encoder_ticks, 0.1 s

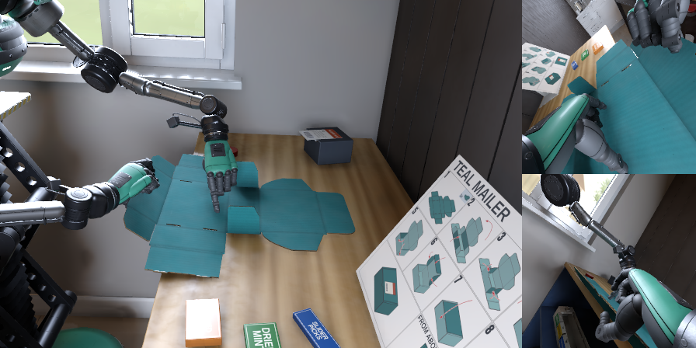R joints -10 24 -33 100 114 -26 -98, 335 44 894, 30 67 -68, 41 55 73, 27, tips 17 18 106, 16 76 107, 6 43 74, -10 40 66, -22 39 60. L joints 35 24 -42 70 70 -64 -61, 492 91 856, 2 1 -100, -20 98 1, 74, tips 13 14 122, 14 -105 124, 6 -44 74, -10 -40 66, -21 -39 60. Torso joints 393. Base. Camera 563 -953 1419, 4 90 -43, 100 -2 5
1933,2322,1674,3191,3350,1754,931,27,17,18,106,16,76,107,6,43,74,-10,40,66,-22,39,60,2442,2321,1566,2845,2844,1323,1353,74,13,14,122,14,-105,124,6,-44,74,-10,-40,66,-21,-39,60,393,0,0,2048

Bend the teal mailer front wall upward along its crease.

2119,2435,1504,3215,3227,1890,1230,27,16,17,106,16,76,107,6,43,74,-10,40,66,-21,39,60,2437,2317,1568,2830,2853,1328,1336,59,15,9,124,16,-106,124,6,-44,75,-10,-40,66,-21,-39,59,393,0,0,2048
